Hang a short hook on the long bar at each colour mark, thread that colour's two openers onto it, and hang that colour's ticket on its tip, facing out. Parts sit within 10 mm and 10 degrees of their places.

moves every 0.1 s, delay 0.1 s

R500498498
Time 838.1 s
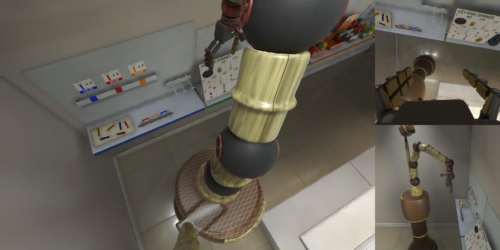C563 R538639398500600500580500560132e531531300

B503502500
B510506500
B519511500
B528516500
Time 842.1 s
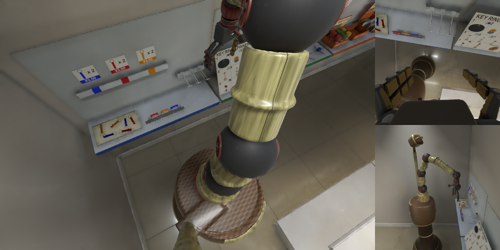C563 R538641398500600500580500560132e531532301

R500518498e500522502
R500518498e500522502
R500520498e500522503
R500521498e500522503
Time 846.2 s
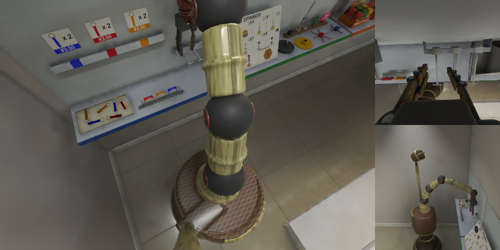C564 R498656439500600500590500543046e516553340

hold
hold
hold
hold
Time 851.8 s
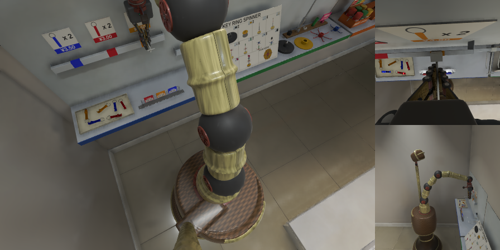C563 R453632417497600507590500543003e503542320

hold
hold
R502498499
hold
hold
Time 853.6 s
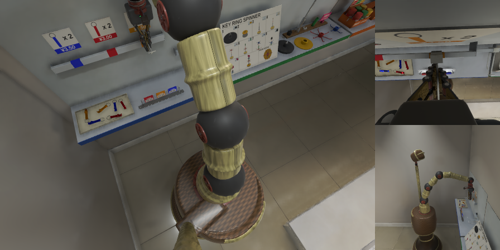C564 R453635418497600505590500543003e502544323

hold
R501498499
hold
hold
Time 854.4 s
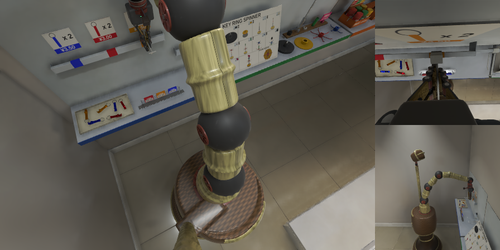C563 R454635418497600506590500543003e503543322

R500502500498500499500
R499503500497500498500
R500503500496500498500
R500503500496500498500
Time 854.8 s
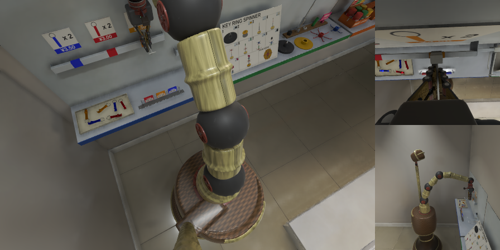C563 R453636418500600501590500543003e501545325

R501503500
R501504500499500500500
R501498499
R501498500
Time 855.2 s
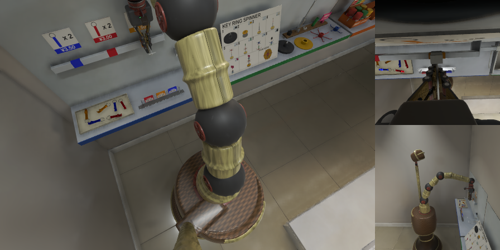C563 R453637418500600499590500543003e500546327

hold
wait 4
R501499500
R501501500
R501504500
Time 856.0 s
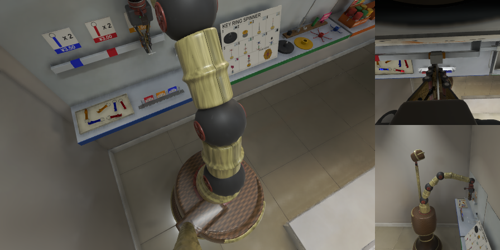C563 R453637418500600499590500543003e500546327

R501506500
R501499500500500500500
hold
hold
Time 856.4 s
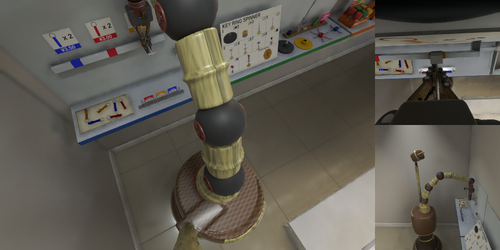C563 R453637419500600499590500543003e500546327

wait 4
R501500499
R502502499
R502504499
R502507499
R501498499
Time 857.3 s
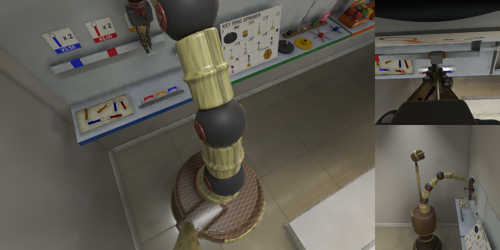C563 R453637419500600500590500543003e500546327

hold
hold
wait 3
R502499499
R502501499500499500500
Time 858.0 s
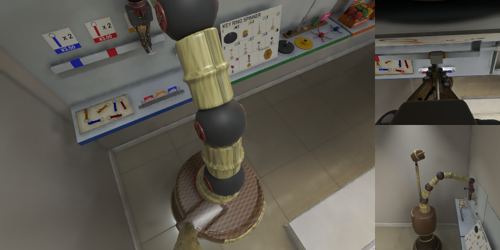C563 R453637418500600499590500543003e501546326

R502503499
R502506499
R501498499500500500500
hold
hold
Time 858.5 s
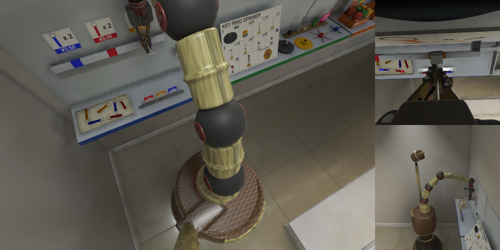C563 R453637418500600499590500543003e501546326

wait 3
R502499499
R502501499500499500500
R502503499
R502505499
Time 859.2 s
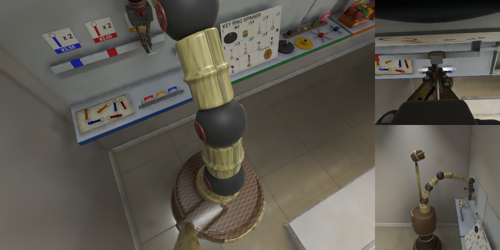C563 R453637418500600500590500543003e501546326

R501499499500500500500
hold
hold
hold
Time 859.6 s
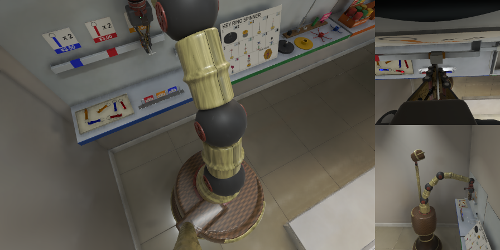C563 R453637418500600500590500543003e501546326

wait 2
R502499499499499499500
R502500499
R502503499
R502505499
R502507499
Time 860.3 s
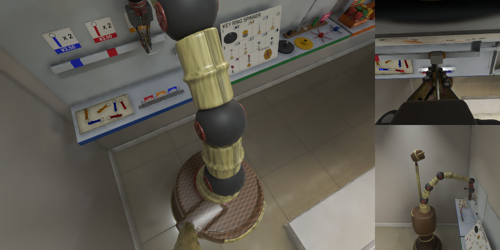C563 R453637418500600500590500543003e501546327

R501498499
hold
hold
hold
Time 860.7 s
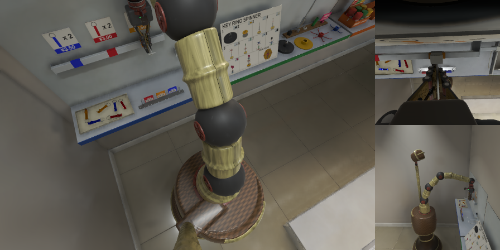C563 R453637418501600499590500544003e500546327

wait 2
R502500499
R502502499
R502504499
R502507499
R501498500500500500500
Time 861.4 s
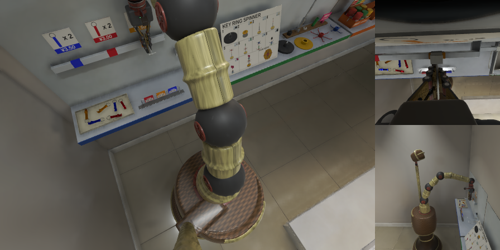C563 R453637419500600500590500543003e501546327

R502498499
hold
hold
hold
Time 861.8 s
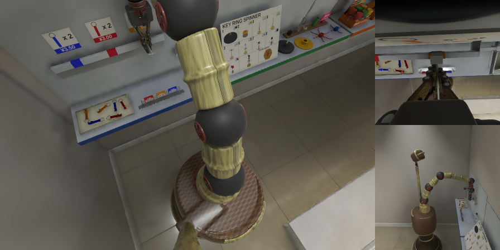C563 R454637418500600500590500543003e501546326

hold
R501498499499499500500
R502497499497499499500
R501497499496500498500
R501497499495500497500
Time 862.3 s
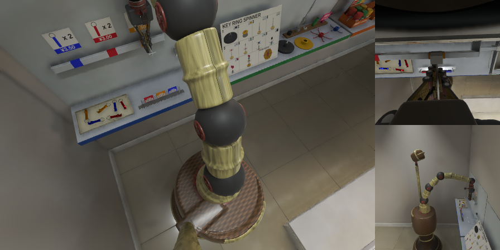C563 R454637418502600496590500544003e500547328

R500498498495500497500
R501499498496500498500
R501500498498500499500
R501501499
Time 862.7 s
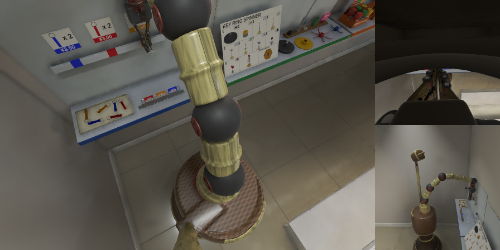C564 R454637418505599491590500544003e498550331

R501503498
R501505498
R501505498
R501505498
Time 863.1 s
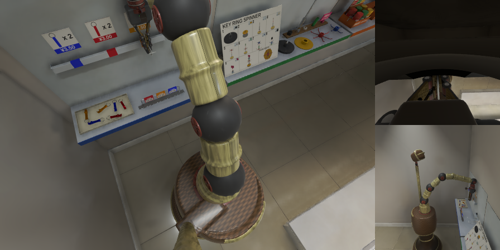C564 R454639418505599491590500544003e498550331

R501505498
R501505498
R501506498
R502505498
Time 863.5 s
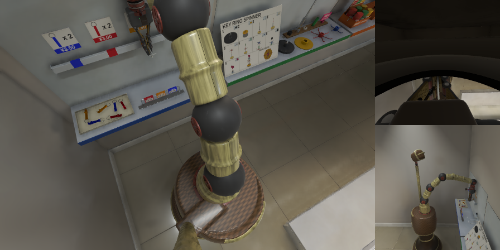C564 R454641418505599491590500544003e498551332

R502505498
R501503498
R501498499
R501498498
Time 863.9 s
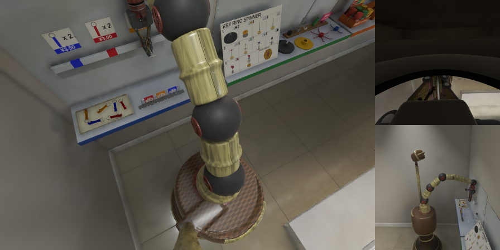C564 R454642418505599490590500544003e498551332

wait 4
R501498498500500500522
hold
hold
hold
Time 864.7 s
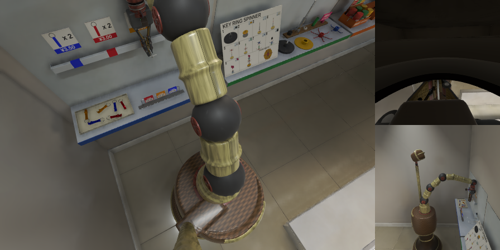C564 R454642418505599490590500543003e498551332

hold
hold
R500499499
hold
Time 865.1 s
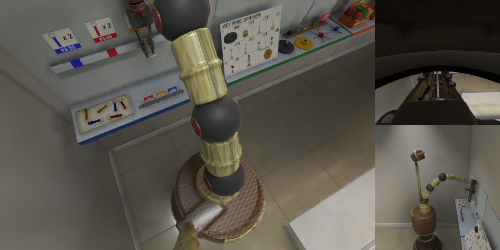C563 R454642418505599490590500544028e497551332

hold
R501493499
R501485499
R500475497
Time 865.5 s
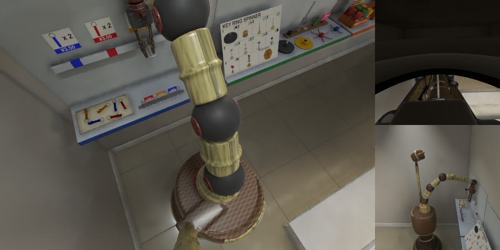C564 R454640418505599490590500544028e498550332

R497469494501501499500
R488472489503501498500
R477483482504500498494
R464500475503499498500
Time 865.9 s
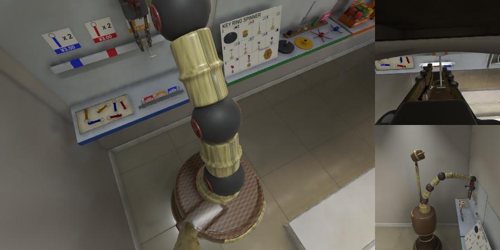C564 R449631414507600494590497543028e496547327

R455514471503499500500
R450525471503499501500
R451528471503500502500
R452530471502500502500
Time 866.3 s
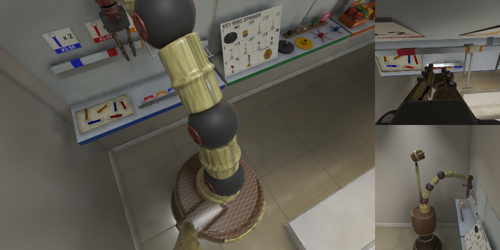C563 R430639403507600498590494544022e489548323

R453531472502500503500
R453532473502500503500
R454533473502501503500
R454533474502501503500
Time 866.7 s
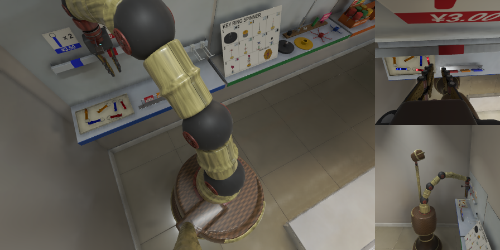C563 R410653392505600501590495543022e479553320

R454533474502501503500
R455535475501501503500
R454535475501501503500
R453535477501502503500
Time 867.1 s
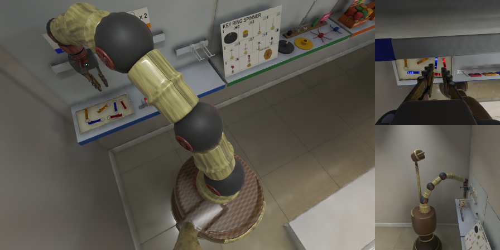C563 R391667382502600503591497542022e468560319

R452534477501502503500
R453534478501503503500
R453533480501503503500
R457529483
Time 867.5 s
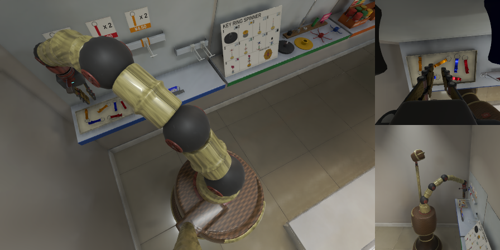C563 R371682373500600504592498538022e455572318

R464524487500502502500
R475517491500502502500
R484510495
R492503497
